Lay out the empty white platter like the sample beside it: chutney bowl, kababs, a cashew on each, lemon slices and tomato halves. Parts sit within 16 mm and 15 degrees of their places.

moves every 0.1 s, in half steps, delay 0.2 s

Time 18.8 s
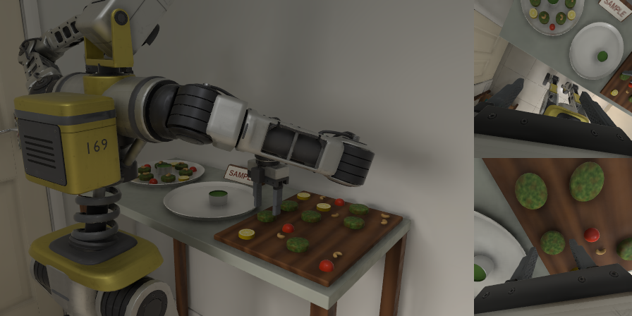C515 R523608497499600500563500422063e556554433 L419537524506599514592500461110e357507550

hold
hold
R500500500500500500497
hold
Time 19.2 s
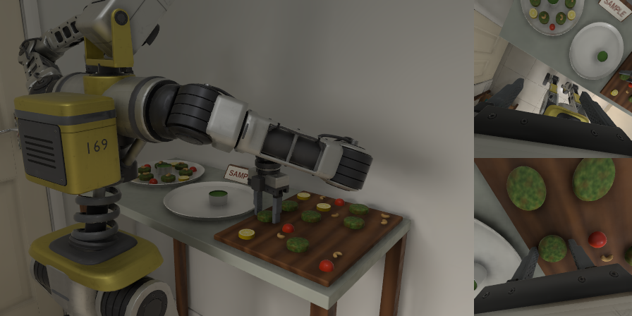C515 R523612497499600499563500422060e555556433 L419537524506599514592500461110e357507550

R500500500500500500497
hold
R500498500500500500497
hold
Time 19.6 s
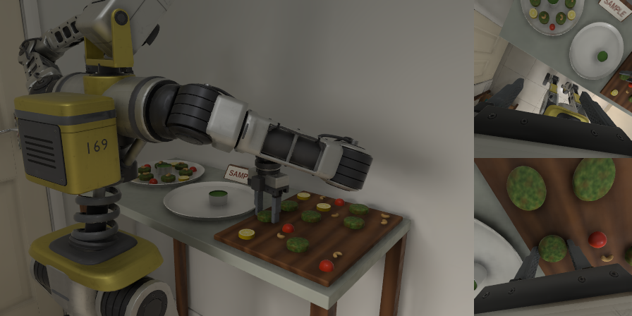C515 R523612497499600499563500422054e555556433 L419537524506599514592500461110e357507550

R500500500502500499497
hold
R499498498500500500500
R500484500
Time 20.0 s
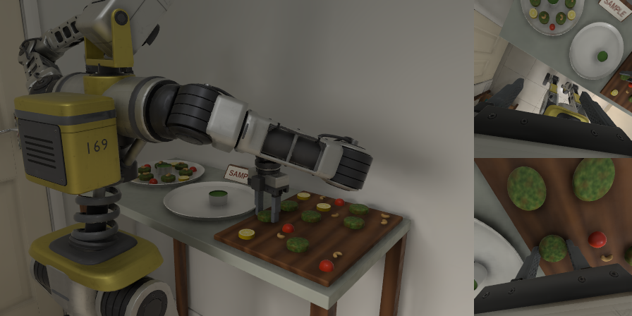C515 R523612497500600500563500422051e555556433 L419537524506599514592500461110e357507550

R501470502
R500462500
R500462500
R500472500
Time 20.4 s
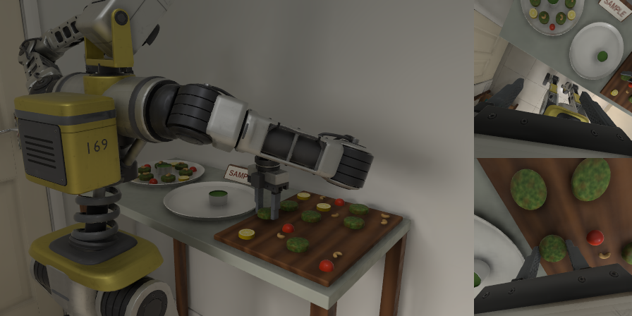C515 R523609497500600500563500422049e556555433 L419537524506599514592500461110e357507550

R500482500
hold
hold
hold
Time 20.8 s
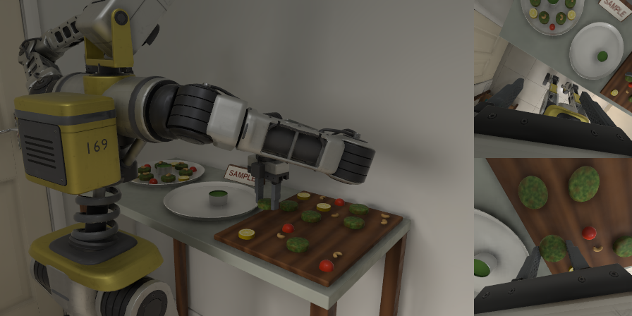C515 R523603497500600500563500422049e556553433 L419537524506599514592500461110e357507550

R484494509
R465488520
R443490534
R427496543
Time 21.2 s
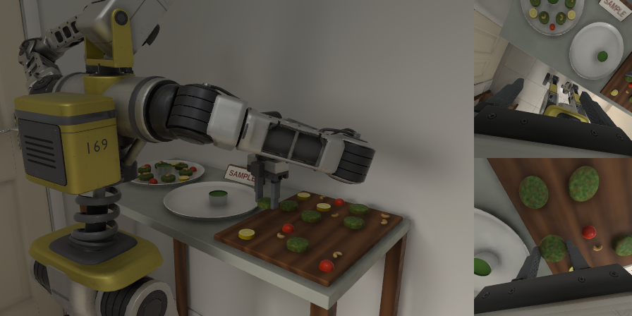C515 R522602498500600500562500422049e556553435 L419537524506599514592500461110e357507550

R416500548
R413502550
R416508548
R426518544
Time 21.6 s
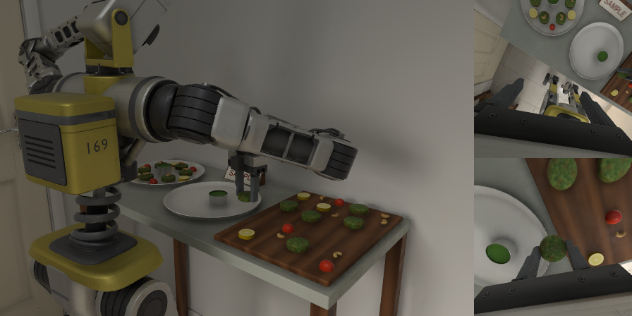C515 R507601507500600500563500422049e551556450 L419537524506599514592500461110e357507550

R448536530
R472552515
R489550505
R497546500500500500497
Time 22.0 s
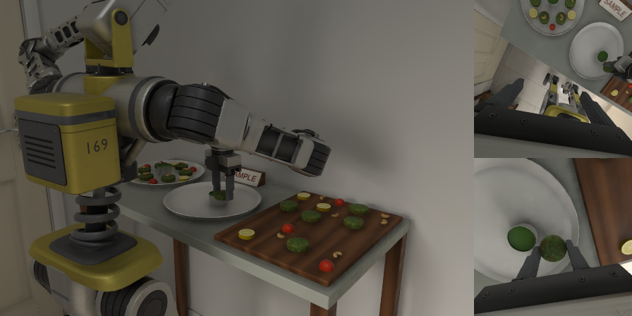C515 R492605516500600500563500422049e542560465 L419537524506599514592500461110e357507550

R502532503500500500496
R500512500500500500512
R502502499
hold
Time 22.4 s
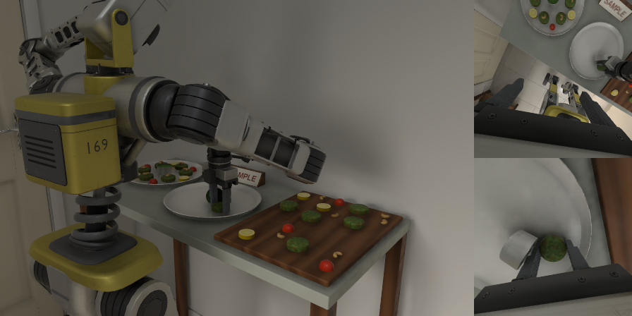C515 R491614517500600500563500422049e541564465 L419537524506599513592500461110e357507550

hold
hold
hold
R500476500
R502452496e505488504
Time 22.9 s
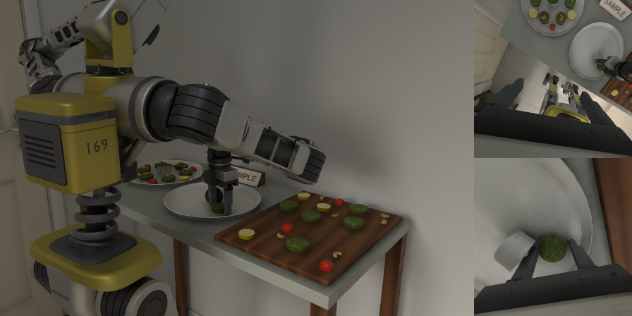C515 R491614517500600500563500422061e541564464 L419537524506599514592500461110e357507550

R520440476500502500500
R541446451500504500500e542468460
R558466431500506500500e553468430
R566488420498506501500
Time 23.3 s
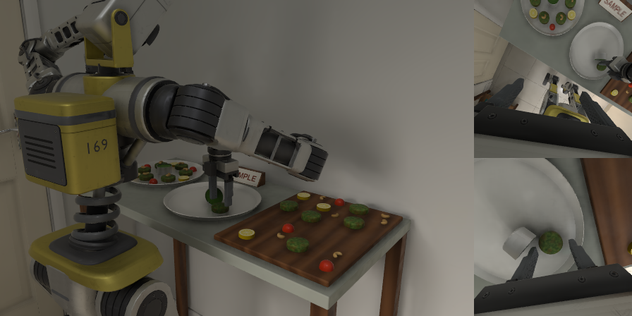C515 R492606515500600500562500422061e543561464 L419537524506599513592500461110e357507550

R570498415498506501500
R570500412500508500500
R570500412499508498500
R570502415499508498500
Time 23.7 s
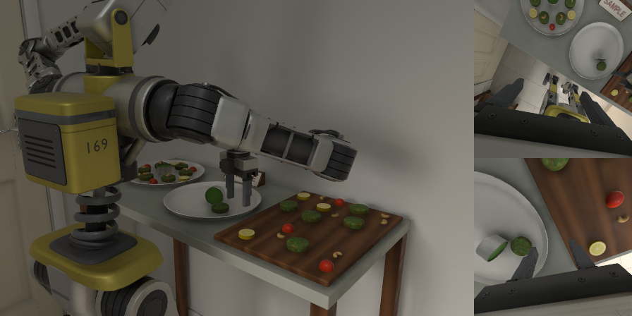C515 R506602498500600500559500419061e553556444 L419537524506599514592500461110e357507550

R570502415500506500500
R571500414498506501500
R571500417497508500500
R564500422499508498500
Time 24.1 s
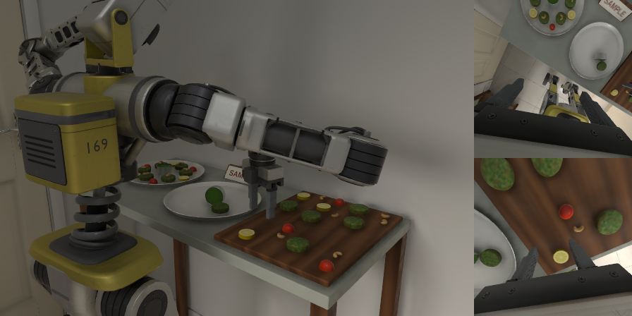C515 R520602480500600501554501416061e557548417 L419537524506599513592500461110e357507550

R555504433500506500500
R545508446500504500500
R530516463
R518520480499502498500
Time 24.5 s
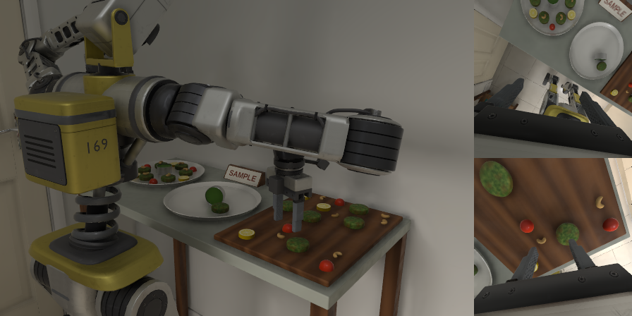C515 R534602463500600500550500413061e552535394 L419537524506599513592500461110e357507550

R507514493
R502504499
hold
hold
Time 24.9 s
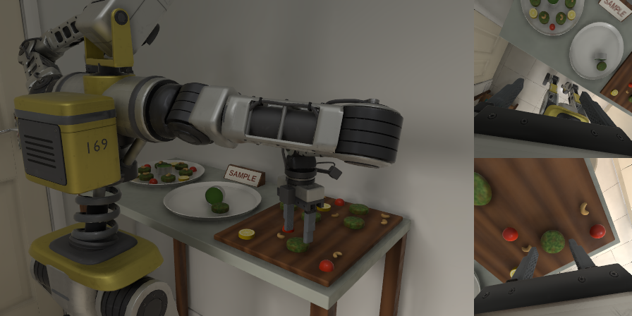C515 R538605457500600500548500413061e550531389 L419537524506599514592500461110e357507550

R500516500
R500532500501500502497
R499536498
R500526500
R500514500
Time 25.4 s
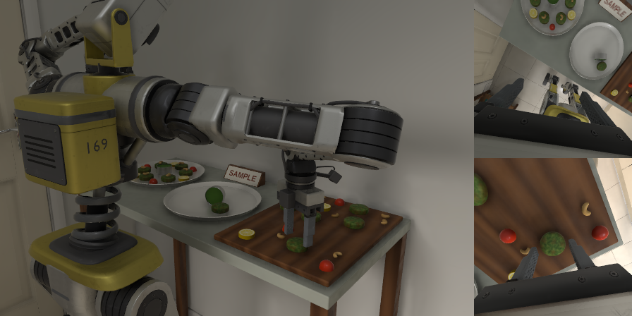C515 R538609457500600500548500412058e550532389 L419537524506599514592500461110e357507550

hold
hold
R500500500500500500497
R500500500500500500496
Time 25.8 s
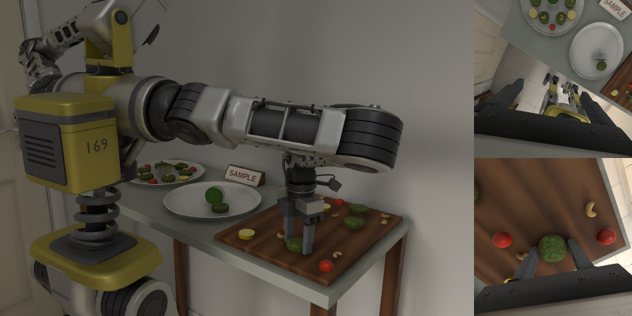C515 R538612457500600500548501413058e550533390 L419537524506599514592500461110e357507550

R500500500500500500497
hold
R500500500500500500497
hold
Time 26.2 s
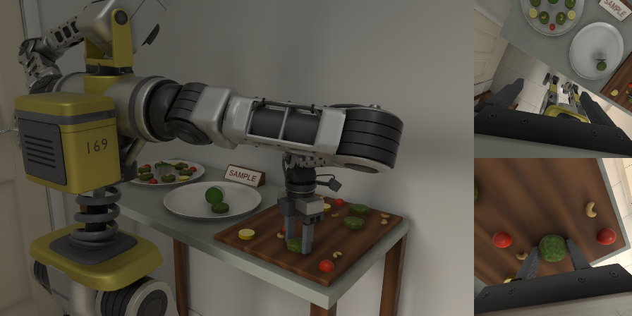C515 R538612457500600500548501413052e550533390 L419537524506599514592500461110e357507550

R500498500
R500488500
R500476500
R500470500
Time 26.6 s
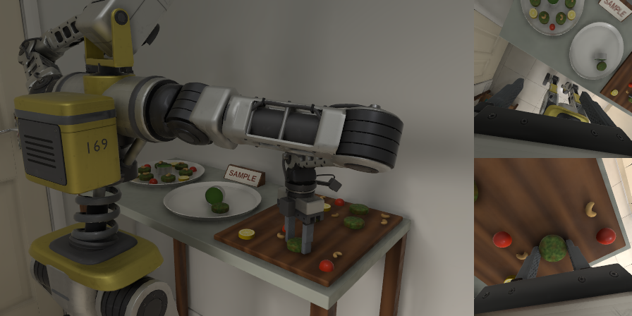C515 R538612457500600500548501412051e550533390 L419537524506599514592500461110e357507550

R500470500
R500476500500500500497
R500486500500500500496
R500494500500500500508
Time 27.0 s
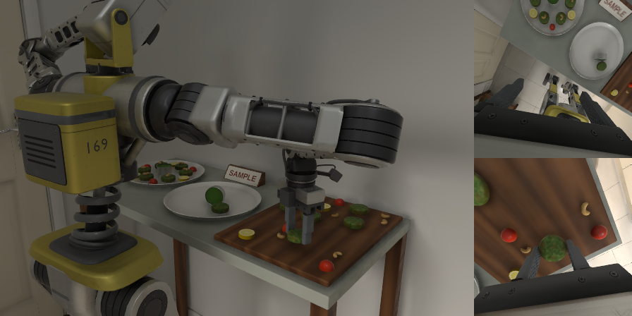C515 R538606457500600501548501412050e550531389 L419537524506599514592500461110e357507550

hold
hold
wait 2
R487486512497500500500
R470474527
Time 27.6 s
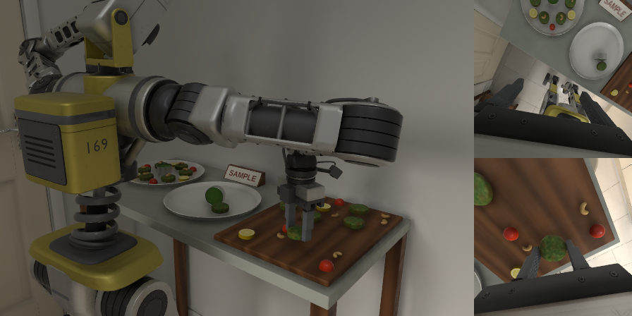C515 R538605457500600501548501412050e549531388 L419537524506599514592500461110e357507550

R446480549
R429494566
R419500576e530570617
R417500577e519562629
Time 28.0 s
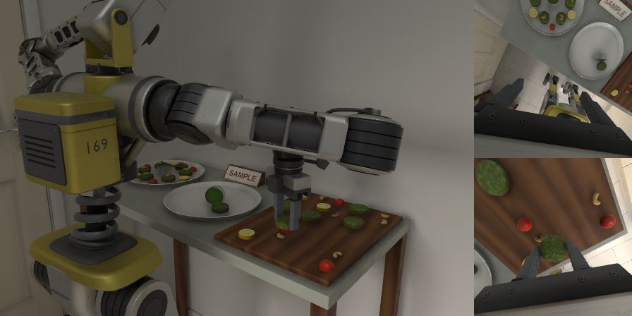C515 R530601465500600499548499412050e553536395 L419537524506599514592500461110e357507550

R416500575
R416500575
R415500576
R415500576
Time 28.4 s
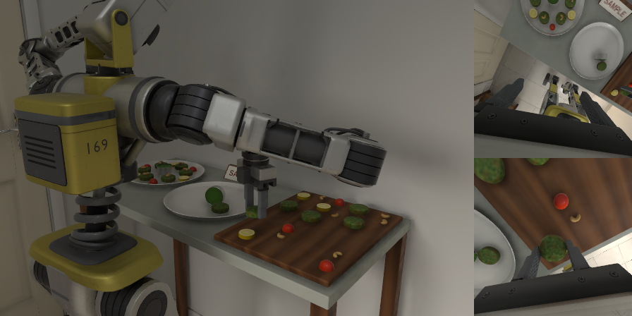C515 R512601481500600499548499412050e557550422 L419537524506599514592500461110e357507550

R415500576e460514625
R416498575e455496619
R416498575e446494610
R416500575e442484604
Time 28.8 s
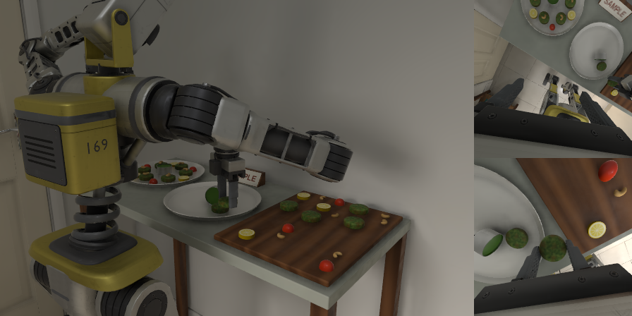C515 R495601498500600499548499412050e551558450 L419537524506599514592500461110e357507550

R418504574e436482593
R423512571
R441534552
R463552534
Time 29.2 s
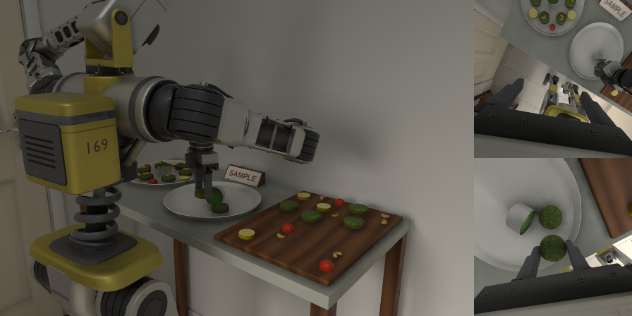C515 R477602514500600499548499412050e539555473 L419537524506599514592500461110e357507550

R483554514
R495544504
R500528500
R502514499500502500512
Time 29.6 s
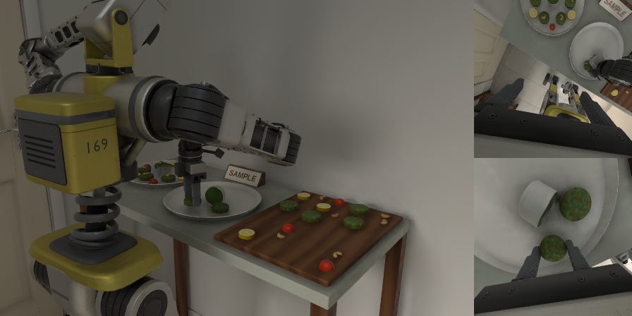C515 R470612521500600499548499412050e529558480 L419537524506599514592500461110e357507550

hold
R500502500
hold
R500500500
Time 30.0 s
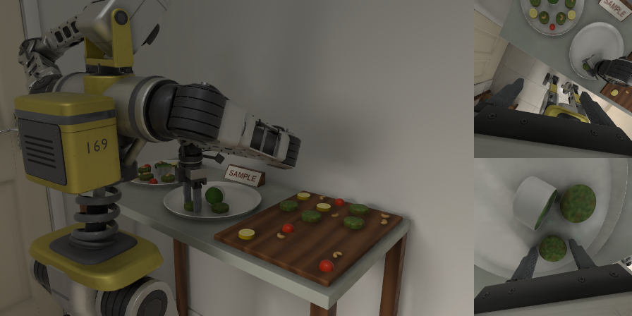C515 R470614521500600499548499412062e529560479 L419537524506599514592500461110e357507550

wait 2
R500474500
R504450499501500502500
R531440492
R563446482
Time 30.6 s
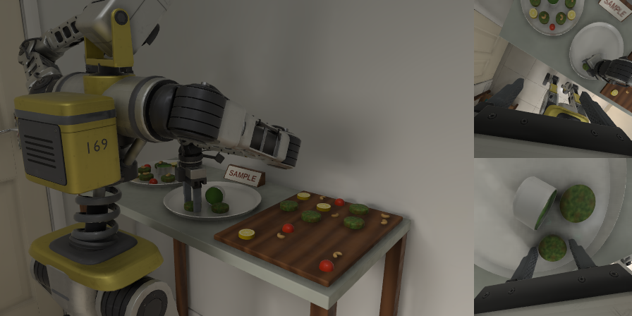C515 R470613521500600499548499412062e529559480 L419537524506599514592500461110e357507550

R590466474500502500500
R604488469
R607500467499502498500
R607502467499502498500
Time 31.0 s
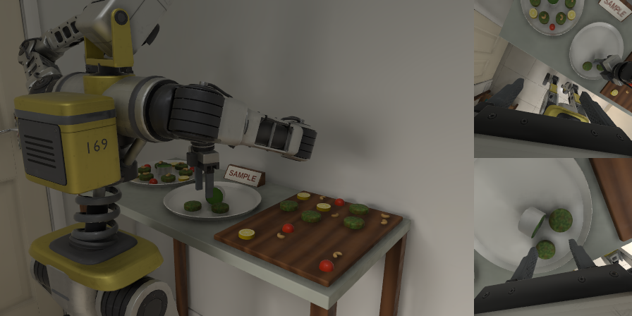C515 R482602517499600500547500412062e539553473 L419537524506599514592500461110e357507550

R608500469500502500500
R608500469500504500500
R607500467
R607502467
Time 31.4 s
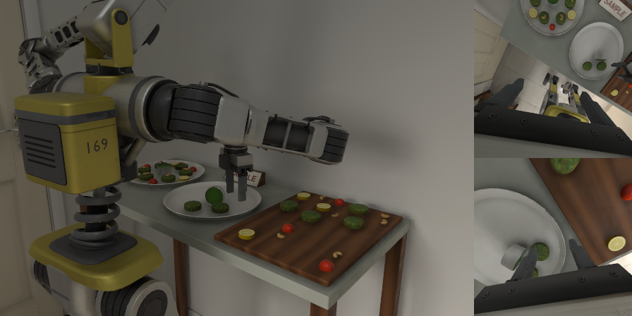C515 R505602510499600500546501411062e552550455 L419537524506599513592500461110e357507550

R608500469499502498500
R608500469
R608500469500504500500
R607502467
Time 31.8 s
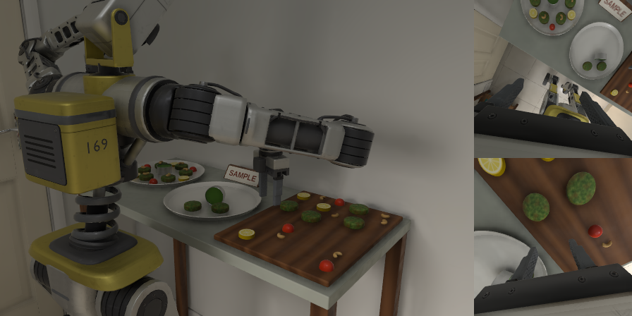C515 R528602503500600500544500410062e558546437 L419537524506599514592500461110e357507550

R608500469
R605500468499502498500
R604500469
R599500470502502499500
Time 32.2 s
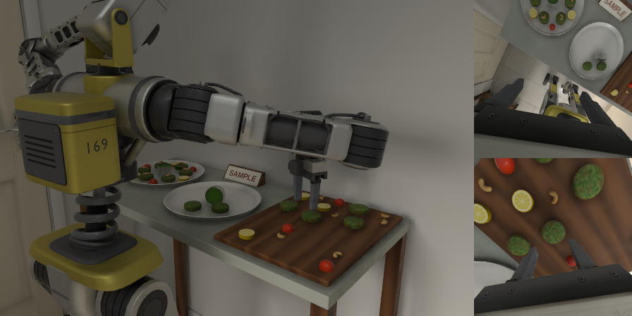C515 R551602495499600500543500410062e559543424 L419537524506599514592500461110e357507550

R586502475502502499500
R569508480
R545516487
R527520493
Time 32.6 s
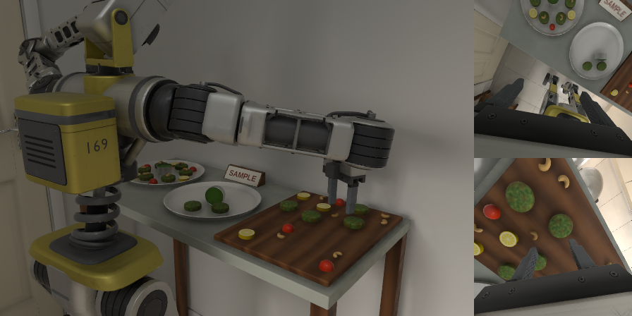C515 R572602489499600501541501409062e559541418 L419537524506599514592500461110e357507550

R510514497
hold
R498500501500502500500
R500500500
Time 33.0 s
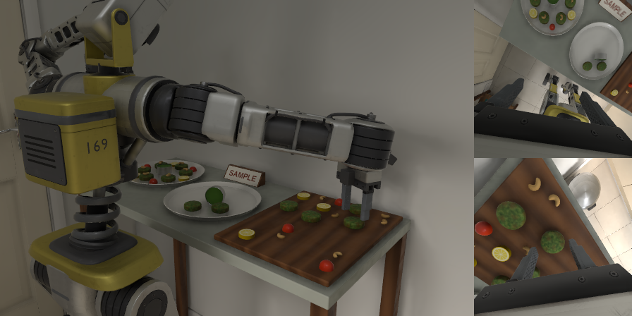C515 R579605487500600500541500409062e559542418 L419537524506599514592500461110e357507550

R500502500
R500518500
R498532501497500500497
R498534501
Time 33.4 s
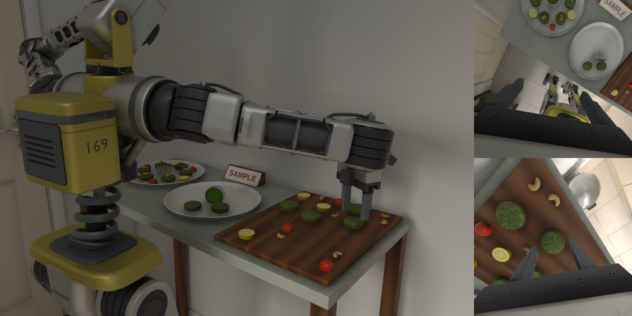C515 R579605487500600500540500408062e559542418 L419537524506599514592500461110e357507550

R500526500
R500514497
R500504500
hold
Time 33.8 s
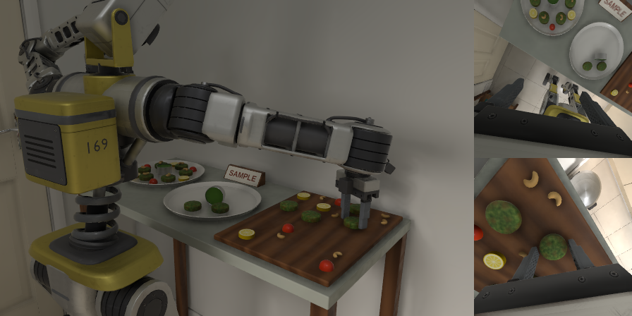C515 R579612487500600499540499408059e558544419 L419537524506599514592500461110e357507550

R500500500500502500497
R500500500500502500496
R500500500500500500497
hold
